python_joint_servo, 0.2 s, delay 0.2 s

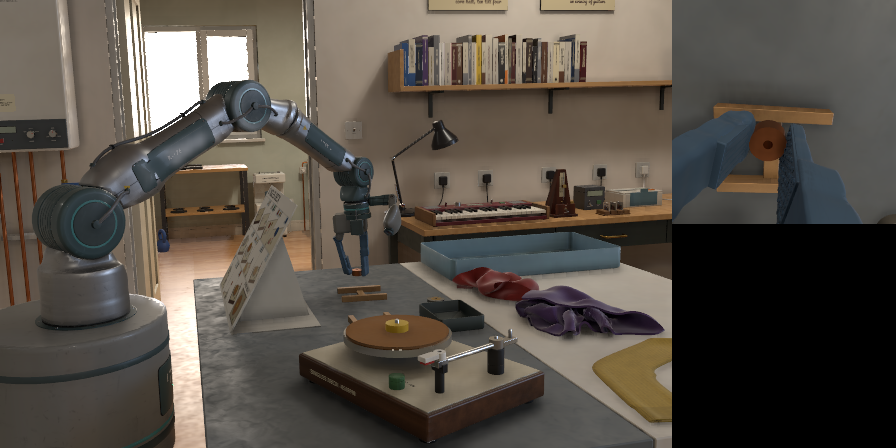R joints -35 56 66 -3 56 141, 621 396 57, 6 -1 -100, 97 -25 6, 24. Torso joints 152. Base. Camera 280 -1272 460, 16 97 -16, 98 -17 -3
arm.servo_j([-0.608, 0.980, 1.144, -0.056, 0.976, 2.462])
arm.gripper.move(0.024)
torso.move(0.152)
base.move(0.000, 0.000, 0.000)

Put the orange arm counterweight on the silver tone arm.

arm.servo_j([-0.609, 0.981, 1.144, -0.057, 0.977, 2.464])
arm.gripper.move(0.019)
base.move(0.002, -0.032, 0.000)
